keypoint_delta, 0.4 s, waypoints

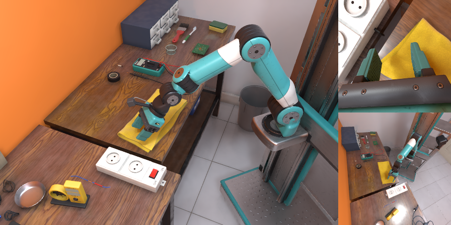R -114 810 733, -61 77 -21, -34 0 94, 54. Camera 1632, 0 70 72, 100 1 0

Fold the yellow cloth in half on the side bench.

R510417540494495495493494515
